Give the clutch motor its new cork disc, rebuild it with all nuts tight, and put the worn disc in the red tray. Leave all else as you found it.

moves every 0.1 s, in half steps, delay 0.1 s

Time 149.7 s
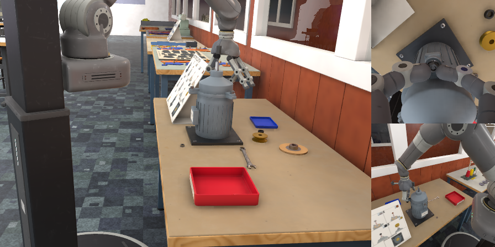C518 R544568610500600500590500456007t500485658i530613666m500514660r470614666e472441573

R500500502500410500500t500504498i500495503m500494497e516494479
R500500502500484500500t500501499i500501499m500498499r500501499
R500500502500564500500t500499500i500505497m500501500r500504498
R500500500500598500500
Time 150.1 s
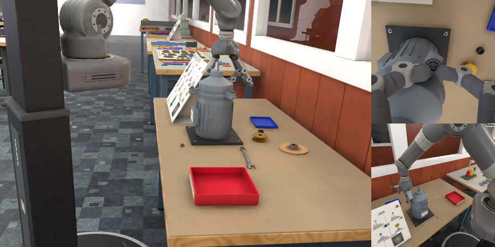C518 R544568610500600500600500507006t500485658i530607670m500514660r470608670e475440570

R500500498500606500500t500501500i500516488m500499500r500515489
R500500498500608500500t500503498i500511491m500495498r500510492
R500500500500592500500t500505498i500502499m500493497r500503498
R500502500500516500500t500506497i500492506m500492496r500492506
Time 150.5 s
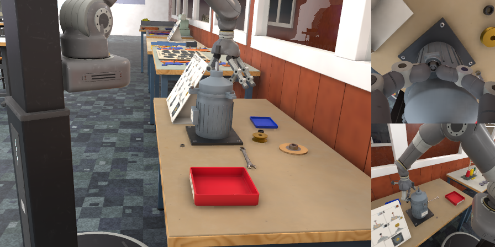C518 R544568610500600500575500433007t500484658i530620661m500514660r470620661e470443576

R500500500500434500500i500492506r500492506
R500500500500398500500t500505497i500492506r500492506
R500500500500392500500i500492505r500492505
R500500500500394500500i500492505r500492505
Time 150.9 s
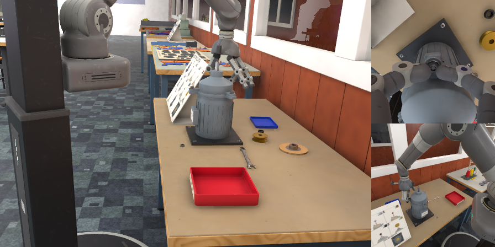C518 R544568610500600500590500456007t500485658i530612667m500514660r470613666e472442574

R500500500502412500500t500504498i500495503m500494497r500495503
R500500502502484500500t500501499i500502499m500498499r500502499
R500500502500562500500t500499500i500506497m500501500r500506496
R498500502500598500500r500505497
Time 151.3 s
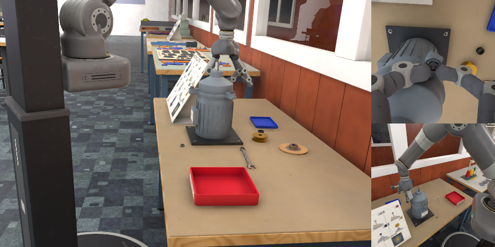C518 R544568610500600501600500507006t500485658i530606671m500514660r470607670e476440569

R500500498500606500500t500501500i500516488m500499500r500516488e470512537
R500502496500602500500t500503499i500512491m500495498r500511491
R500500500500590500500t500504498i500506495m500493497r500503497
R500500500500554500500i500497502r500496503
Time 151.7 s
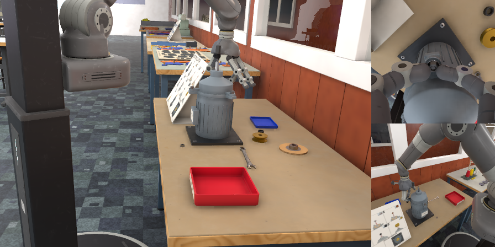C518 R544568610500600500576500435007t500484658i530619662m500515660r470620661e470442576

R500500500500518500500t500504497i500492506m500493496r500496503
Rt500505497i500492506m500492496r500497502
Ri500492506r500495503
R500500500500494500500i500492505r500495504
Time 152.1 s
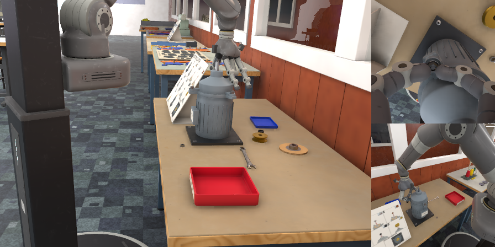C518 R544568610500600500558500419006t500484658i530616664m500514660r470615665e468443578

R500502500500462500500i500492505
R498502502502426500500i500492505m500494497r500496503
R500500502502406500500i500492505
R500500502500396500500
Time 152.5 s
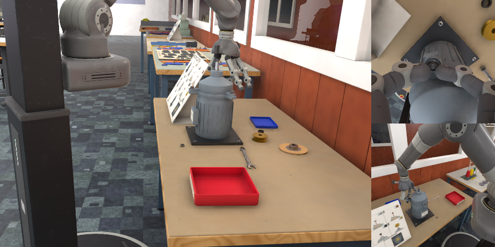C518 R544568610500600500580500440006t500485658i530606671m500514660r470608670e470442576

R500500502500394500500
R500500502502412500500t500504498m500495497
R498500502502486500500t500501499i500501499m500498499
R498500502500564500500t500499500i500502499m500501500
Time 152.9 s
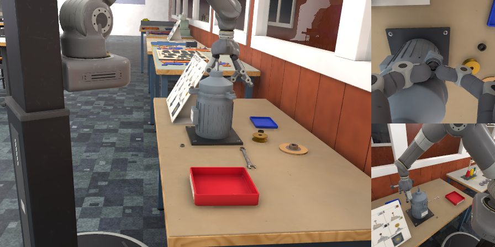C518 R544568610500600500599500511006t500485658i530600675m500514660r470608670e476440569

R498502502500598500500t500498500
R500502500500606500500t500501500i500524483m500498500r500516487
R500500496500608502500t500503499i500520486m500494498r500515488
R500500498500594500500t500504498i500511492m500494497r500510492
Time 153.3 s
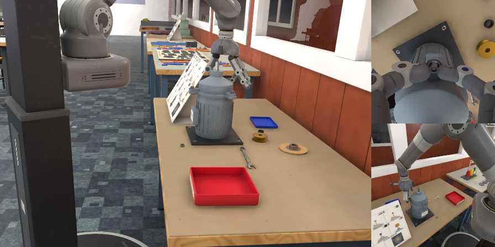C518 R544568610500600500587500451008t500484658i530605671m500515660r470610669e471441574

R500500500500516500500i500497502m500494497r500502498
R500500500500434500500t500504498i500492506m500494497r500498501
R502500500500398500500t500504498i500492506m500493497r500497502
R502500500500392498500t500505497i500492505m500492496r500498502
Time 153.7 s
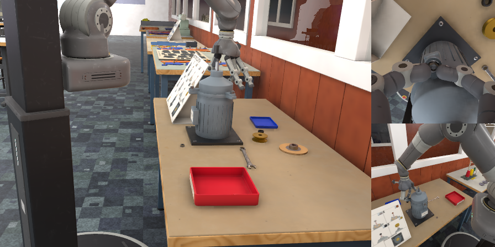C518 R544568610500600500579500438007t500485658i530615665m500514660r470614666e471442575

R500500500500394500500i500492505r500499501
R500500502500410500500t500504498i500495503m500494497e518496480
R500500500500486500500t500501499i500502499m500498499
R500500500500564500500t500499500i500505497m500501500
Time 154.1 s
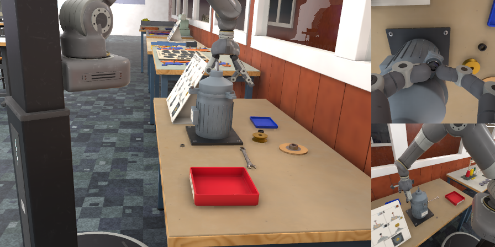C518 R544568610500600500599500512006t500485658i530606671m500514660r470611669e476440569

R500500500500598500500
R500500500502606500500t500501500i500516488m500499500r500514488
R500500500502608500500t500503498i500512491m500495498r500513490
R500500500500592500500t500505498i500502498m500492497r500507494
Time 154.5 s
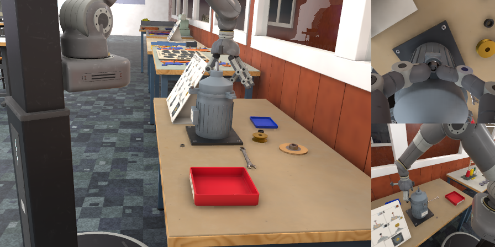C518 R544568610500600501587500450008t500484658i530613666m500515660r470612668e471441574

R500500500500516500500t500506497i500494505m500492496r500498502
R500500500500434500500i500492506r500492506
R500502500500398500500t500505497i500492506r500492506
R500502500500394500500i500492505r500492506
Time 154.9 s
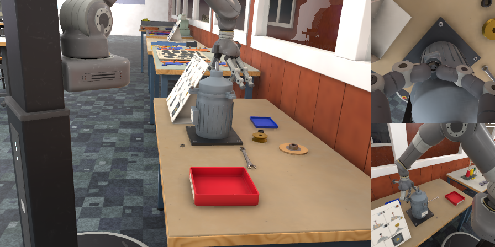C518 R544568610500600501572500431007t500485658i530616664m500514660r470618663e470442575

R500500502500394500500i500492505r500492505
R500500502500410500500t500504498i500496503m500494497r500495503
R500500502500484500500t500501499i500502499m500498499r500501499
R500500500500562500500t500499500i500505497m500501500r500506496
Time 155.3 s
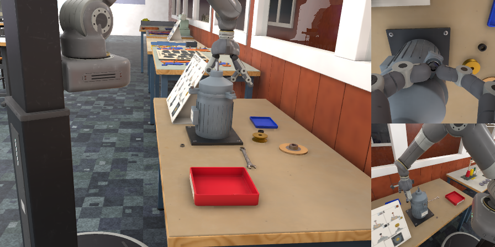C518 R544568610500600500599500511007t500485658i530606671m500514660r470606671e476440569

R498500500500598500500
R498500498500606500500t500501500i500516487m500499500r500515488e468512537
R500502498500608500500t500503499i500512491m500495498r500511491
R500502500500594500500t500505497i500504497m500492496r500501499
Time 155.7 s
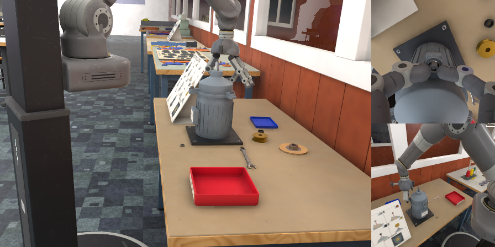C518 R543568610500600500587500451008t500484658i530613667m500515660r470614666e471441574

R502500500500516500500i500492506m500491496r500492506
R500500500500434500500i500492506r500492506
R502500500500398500500i500492506r500492505
R502500500500394500500i500492505r500492505
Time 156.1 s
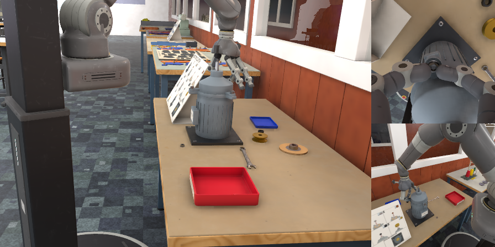C518 R544568610500600500579500438007t500485658i530614666m500515660r470614666e470442576

R500500500500396500500i500492505r500492505
R500500502500410500500t500504498i500495503m500494497r500495503
R500500502500484500500t500501499i500502499m500498499r500501499
R498500502502564500500t500499500i500506497m500501500r500505497
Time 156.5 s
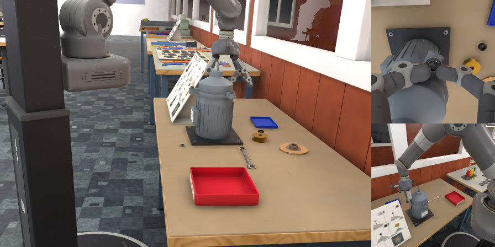C518 R544568610500600500599500511007t500485658i530606671m500514660r470605671e476440569

R498500502500598500500
R500500498500606500500t500501500i500515488m500498500r500517487
R500502498500608500500t500503499i500510491m500495498r500513491
R500500498500592500500t500503498i500505496m500494497r500505497
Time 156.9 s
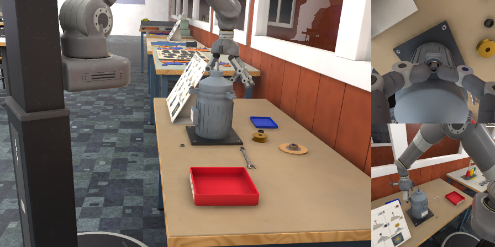C518 R544568610500600500587500450008t500484658i530614666m500515660r470612667e471441574

R500500500500516500500t500504498i500494504m500494497r500494505
R500500500500434500500i500492506m500493497r500492506
R500500500500398500500t500504498i500492506r500492506
R500500500500392500500t500505497i500492505m500492496r500492505
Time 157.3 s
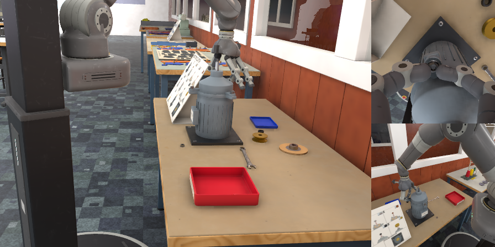C518 R544568610500600500579500438007t500485658i530615664m500514660r470615665e471442575

R500500502500394500500i500492505r500492505
R500500502500410500500t500504498i500495503m500494497r500495503
R500500502500484500500t500501499i500502499m500498499r500502499
R500500502500564500500t500499500i500506497m500501500r500506497e480506522
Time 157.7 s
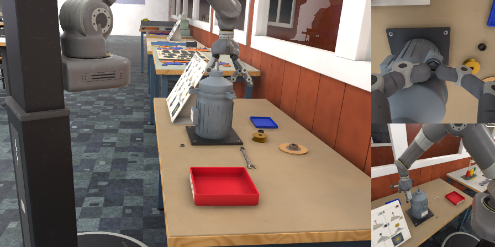C518 R544568610500600500600500505006t500485658i530607669m500514660r470607670e476440569

R498500500500600500500i500505497r500505497
R498500500500606500500t500501500i500515489m500499500r500514489
R500502498500608500500t500503499i500510492m500495498r500510492
R500500498500594500500t500503498i500502498m500494497r500503497
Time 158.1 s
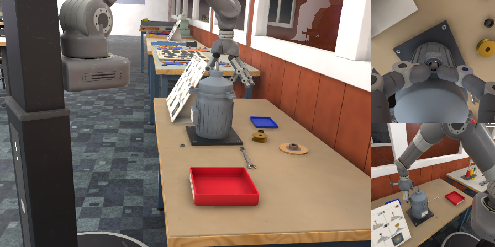C518 R543568610500600500587500451008t500484658i530614666m500516660r470614666e471442574

R500500500500516500500t500504498i500497503m500494497r500496503
R500500500500434500500i500496503m500493497r500492506
R502500500500398500500t500504498i500498501r500492506
R502500500500392498500t500505497i500497502m500492496r500492505
